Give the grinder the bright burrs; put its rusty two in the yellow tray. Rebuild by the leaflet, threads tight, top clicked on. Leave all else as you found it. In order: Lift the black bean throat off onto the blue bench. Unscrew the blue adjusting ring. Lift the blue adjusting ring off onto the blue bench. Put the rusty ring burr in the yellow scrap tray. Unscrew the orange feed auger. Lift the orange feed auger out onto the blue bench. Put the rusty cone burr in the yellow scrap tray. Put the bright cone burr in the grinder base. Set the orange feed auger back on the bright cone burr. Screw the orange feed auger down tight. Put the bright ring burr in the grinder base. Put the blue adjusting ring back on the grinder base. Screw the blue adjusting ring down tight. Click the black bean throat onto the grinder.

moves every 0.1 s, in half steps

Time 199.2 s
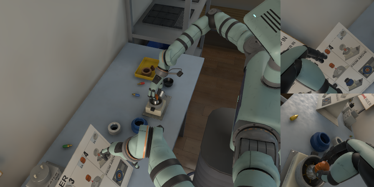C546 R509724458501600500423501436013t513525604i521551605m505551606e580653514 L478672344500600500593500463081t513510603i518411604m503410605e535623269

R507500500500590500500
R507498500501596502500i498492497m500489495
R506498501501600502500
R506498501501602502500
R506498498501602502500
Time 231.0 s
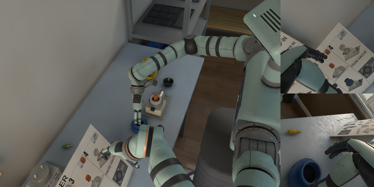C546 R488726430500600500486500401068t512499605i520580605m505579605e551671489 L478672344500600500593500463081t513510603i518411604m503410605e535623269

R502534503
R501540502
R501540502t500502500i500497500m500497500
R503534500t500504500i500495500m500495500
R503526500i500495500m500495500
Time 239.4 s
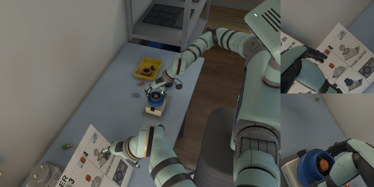C546 R510723458500600501400501491070t513498604i520581605m505581605e586673512 L478671344500600500593500463081t513510603i518411604m503410605e535623269

R500498500497398500500m500503500
R500496503497398500500m500498500
R501494502498400501500m500496500
R501494502498400501500i500499500
R500494500497398500500
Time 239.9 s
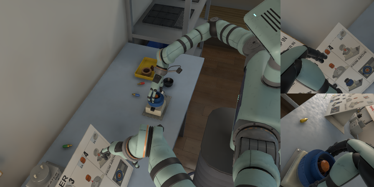C546 R510723458500600501450501413070t513499605i520580605m505582605e582665513 L478672344500600500593500464081t513510603i518411604m503410605e535623269

R500496497497398500500m500498500
R502496496499398498500
R502494499502398499500t500503500i500496500m500497500
R502494499502398499500t500505500i500494500m500494500
R502496499502398499500i500494500
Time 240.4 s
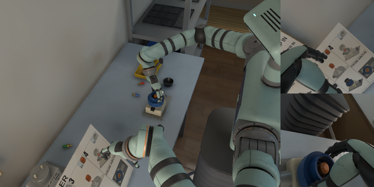C546 R509723458499600500544500410063t513501605i520576605m505577605e564667503 L478672344500600500593500464081t513510603i518411604m503410605e535623269

R502496499502398499500t500505500i500494500m500495500
R502496499502406499500t500505500i500494500m500495500
R502496499502442499500t500505500i500494500m500495500
R503498500503478500500t499500500i500498500m500495500
Ri500500501m500495500
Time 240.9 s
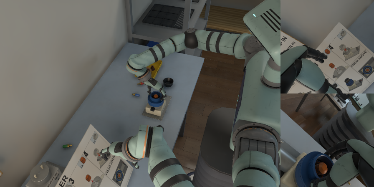C546 R509723458500600499589500455052t514505605i520570605m505570605e552665493 L478672344500600500593500463081t513510603i518411604m503410605e535623269

Rt499505500i500497500m500499500
R501498502500508500500t500516499i500493499m500495499
R501498502500544500500t501525497i499488498m500491498
R503498500500582500500t502526496i499488499m500489498
R504498502500598500500t502527496i498486499m500487498
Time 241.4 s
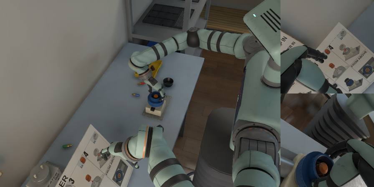C546 R509723458500600500577500436049t513507605i520569605m505569605e557666497 L478672344500600500593500463081t513510603i518411604m503410605e535623269

R504498502498602501500
R504498502498602501500i498486498e574502550
R504498502498602501500t503526496m500487497
R502500503500602500500
R502500503500602500500
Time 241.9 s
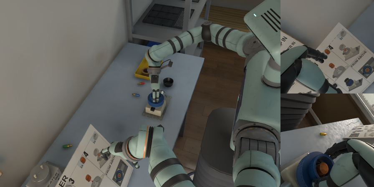C546 R509723457501600501481501402049t512508605i520569605m505570605e576666510 L478672344500600500593500463081t513510603i518411604m503410605e535623269

R504500505500602503500
R505500504500602503500
R507500502500600500500
R507500502500600500500
R505500504500602503500t503524496i498484498m500485497
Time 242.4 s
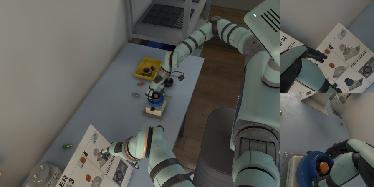C546 R509723457501600500409501459049t513509605i520570605m505571605e585664514 L478672344500600500593500464081t513510603i518411604m503410605e535623269

R505500504500604503500
R504498502501604502500
R506498501501602502500
R506500501503602500500
R506498501503594500500t500518497i498487499m500489498
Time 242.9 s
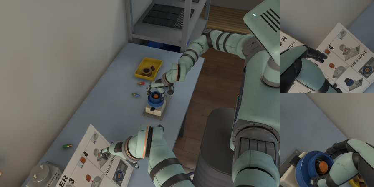C546 R509723458500600499411501545049t516509605i520570605m505570605e575677506 L478672344500600500593500463081t513510603i518411604m503410605e535623269

R504498499503558500500t499506500i499496500m500496500
Rt499500500i500501500m500501500
Rt499499500i500501500m500502500
R506498501500492500500t500499500i500502500m500502500
R504498502500456500500t500498500i500502500m500502500
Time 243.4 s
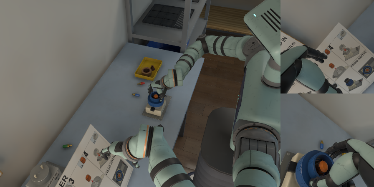C546 R509723458500600500431500572053t516507605i521573605m505572605e570679502 L478672344500600500593500463081t513510603i518411604m503410605e535623269

R504498502500418500500t499494500i500505500m500505500
R501496502500402500500t498492500i500508500m500508500
R501496502500398500500m500506500
R503496500498396501500t498497500i499502500m500503500e546446536
R503498500498396501500
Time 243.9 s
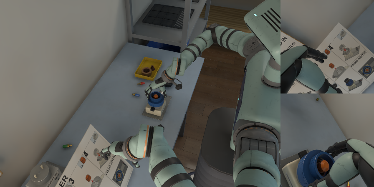C546 R510723458501600500400501501069t514499605i520581606m505580605e584670512 L478672344500600500593500463081t513510603i518411604m503410605e535623269

R501498502498398501500
R500496503498398501500i500499500
R498496504497400500500m501499500
R498496501497400500500
R502496499497398500500
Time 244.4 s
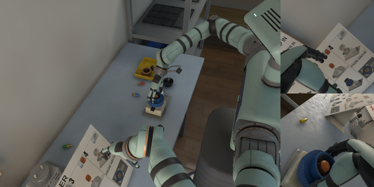C546 R509723458500600501442501419068t513499605i520580606m505580605e581662513 L478672344500600500593500464081t513510603i518411604m503410605e535623269

R502494499497396500500
R500494497500396500500
R500496497500398500500i500498500m500497500
R502496499500398500500t500503500i500496500m500495500
R502496499502398499500m500495500
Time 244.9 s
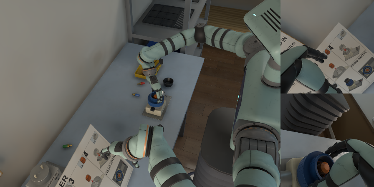C546 R509723458499600500534500406066t513499605i520578606m505578605e563666503 L478672344500600500593500464081t513510603i518411604m503410605e535623269

R502496499502398499500i500496500m500495500
R502496499502404499500t500502500i500496500m500495500
R502496499502440499500t499502500i500496500m500495500
R503496500503478500500i500496500m500495500
R504496502t500502500i500496500m500495500
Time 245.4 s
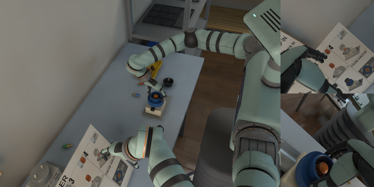C546 R509723458500600500589500454055t513503605i520572606m505570605e552664493 L478672344500600500593500463081t513510603i518411604m503410605e535623269

Ri500496500m500501500
Ri500496500m500501500
Rt500498500i500501500m500499500
R501498502500508500500t500507500i500496500m500493499
R503498500500544500500t501517499i499491499m500489498
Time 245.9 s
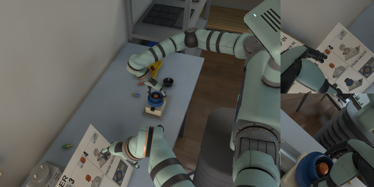C546 R509723458500600500588500453053t513504605i520570606m505570606e552664493 L478672344500600500593500463081t513510603i518411604m503410605e535623269

R503498500500582500500t501524497i499487498m500486496
R502498503498598501500m500487497
R502498503498602501500t502524496i499487498m500486496e568506552
R502498503498604501500t502524497m500486497
R502498503498604501500
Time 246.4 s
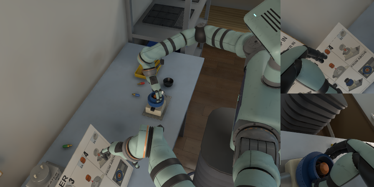C546 R509723457500600501520501402049t512507605i521568605m506569605e568666506 L478672344500600500593500463081t513510603i518411604m503410605e535623269

R504498505498602501500t503523497
R504498505498602501500
R505498506501602502500
R505500506501602502500
R506500505498600501500
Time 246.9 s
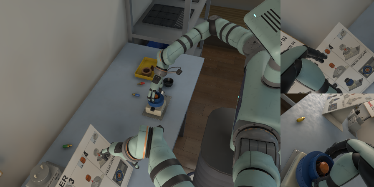C546 R509723457501600502438502422049t512508605i521569605m506570605e582661514 L478672344500600500593500464081t513510603i518411604m503410605e535623269

R508498504498598501500
R507498502498600501500i498485498m499484496
R507498502500602503500
R507498502501602502500
R507498502501602502500
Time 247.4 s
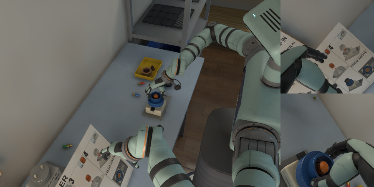C546 R509723458501600499401501515049t514508605i521569605m505569605e581670511 L478672344500600500593500464081t513510603i518411604m503410605e535623269

R506498501501602502500
R507498500501598502500t500517498i498488499m500487497e432532451
R507496500503562500500t499507500i499495500m500495500
R504496499502522499500t499500500i500501500m500501500
Rt499499500i500501500m500502500
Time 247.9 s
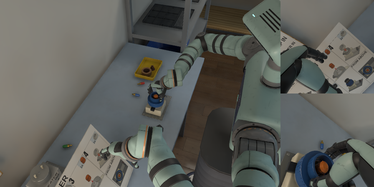C546 R509723458500600500432500573051t515507605i521570605m505570606e569677502 L477672344500600500593500463081t513510603i518411604m503410605e535623269

R506498501500494500500t499499500i500502500m500502500
R506498501500460500500t500498500i500502500m500502500
R503498500500422500500t500495500i500505500m500505500
R503498500500402500500t499493500i499508500m500509500
R503496500500398500500m500507500
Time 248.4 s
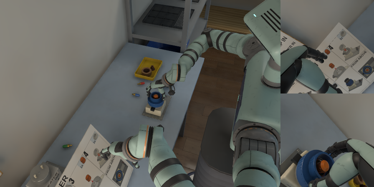C546 R509724458501600500405501532062t515502605i521577605m505577606e578674509 L478672344500600500593500463081t513510603i518411604m503410605e535623269

R501496502498398501500t498497500i499503500m500503500e548448535
R501498502498396501500
R504498502498398501500i500499500
R501496502497402500500
R500496503497404500500
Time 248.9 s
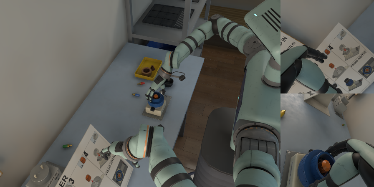C546 R510724458501600502420502440068t513499605i520580605m505580605e583660515 L478672344500600500593500464081t513510603i518411604m503410605e535622269

R498496501497402500500
R499496498497398500500
R500496497497396500500
R503496498497398500500
R503496498499398498500t500499500i500499500m500499500
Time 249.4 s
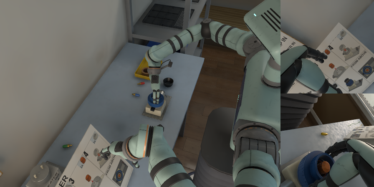C546 R510724458500600500502500400068t513499605i520580605m505580606e572664509 L478672344500600500593500463081t513510603i518411604m503410605e535623269

R502496499500398500500t500503500i500495500m500496500
R502496499500398500500
R502496499502398499500i500495500m500495500
R502496499502400499500t500502500i500495500m500495500
R502496499502432499500t500502500i500495500m500495500
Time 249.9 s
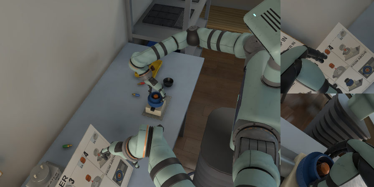C546 R509724458500600499583500444059t513502605i520573605m505574606e554664495 L478672344500600500593500464081t513510603i518411604m503410605e535623269

R502496499503474500500i500495500m500495500
Rt500502500i500495500m500495500
Ri500495500m500495500
Rt500502500i500501500m500499500
Rt500501500i500499500m500498499
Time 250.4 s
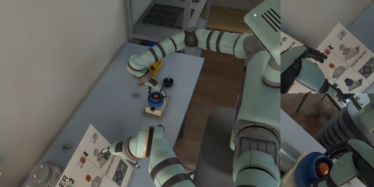C546 R510723458500600500589500454052t513504605i520569605m505569606e552663493 L478672344500600500593500463081t513510603i518411604m503410605e535623269

R501498502500502500500t500510500i499494500m500494499
R501498502500536500500t501520498i499488498m500489497
R502498503500576500500t501523498i499487498m500487497
R504498502498596501500t501524497i499486498m499485497e554504550
R502498503498602501500
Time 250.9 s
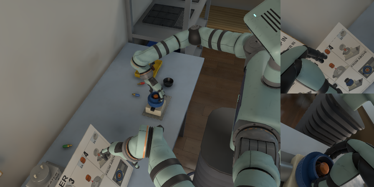C546 R509724458500600501566500425049t512506605i521567605m506569605e559664500 L478672344500600500593500463081t513510603i518411604m503410605e535623269

R502498503498602501500t503524497
R502498503498602501500t503523497
R504498505498604501500
R502498506498604501500
R505498506500600500500
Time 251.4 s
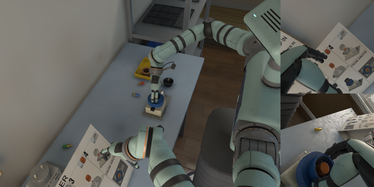C546 R509724457500600501466501406049t513507605i521568605m505569606e578663512 L478672344500600500593500464081t513510603i518411604m503410605e535623269

R505498506500598500500
R506498505498596501500i498485498m500485496
R508498504498594501500
R508498504500594500500
R507498502501600502500
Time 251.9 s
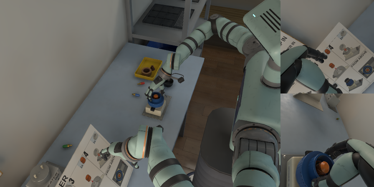C546 R509724458501600500405501469049t513508605i521569606m505570606e583662514 L477672344500600500593500464081t513510603i518411604m503410605e535623269

R507498502501602502500
R507498502501604502500
R508498501501604502500
R507498500501602502500
R507496500503578500500
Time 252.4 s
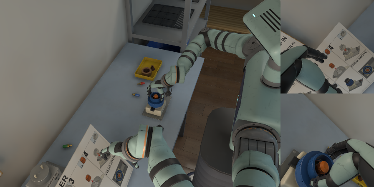C546 R509724458500600499416501554049t515508605i521569606m505569605e572674505 L477672344500600500593500463081t513510603i518411604m503410605e535623269

R506496498503536500500
R506496501
hold
hold
R503496500500500500500
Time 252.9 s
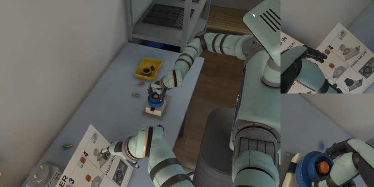C546 R509724458499600500431500573049t513508605i522568606m505569605e568676502 L478672344500600500593500463081t513510603i518411604m503410605e535623269

hold
R506496501
hold
R503496500500500500500
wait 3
R507496500500502500500t502516499i498490499m501490498
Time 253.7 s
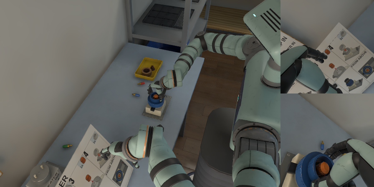C546 R508724458499600500431500572049t512507605i521567606m505568605e568676502 L478672344500600500593500463081t513510603i518411604m503410605e535623269

R510496500t501505500i499497500m500497500
Rt500499500i500501500m499500500
R507496500500494500500t500498500i500501500m499501500
R507496500500464500500t500498500i500501500m500501500
R506498501499432498500t500497500i500501500m500501500
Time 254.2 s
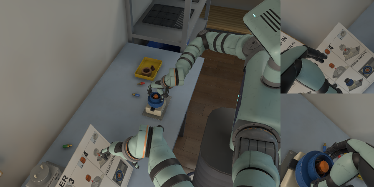C546 R509724458500600500423500564054t513505605i522572606m505572606e571675504 L478672344500600500593500463081t513510603i518411604m503410605e535623269

R504498502500418500500t500494500i499506500m500507500
R503498500500414500500t500502499i498502499m501500499
R502496499500414500500t500503499i499502499m501500499
R502496499498414501500t500503500i499502500m501500500e536456526
R503498500497414500500t500506500i500502500m500502500
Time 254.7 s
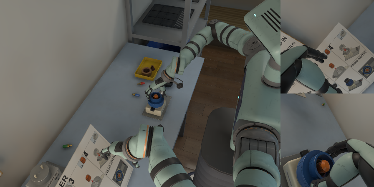C546 R509724458501600501400501490057t513505604i520576605m505574605e583667513 L478672344500600500593500463081t513510603i518411604m503410605e535623269

R503496500497420500500m500501500
R501494502497450502500
Rt500504500
Rt500505500i500497501m500497500
Rt500514498i500492500m500493499
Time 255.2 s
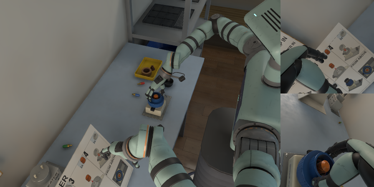C546 R510724458500600500411500454053t513510605i520576605m505575605e584661515 L478672344500600500593500463081t513510603i518411604m503410605e535623269

R500498500500504500500t501523496i499487500m500488498
R500498500500528500500t501524495m500488498
R502498499500554500500t501526494i499488499m500487498
R501496502501566502500t503526494
R500496503501570502500t507525494
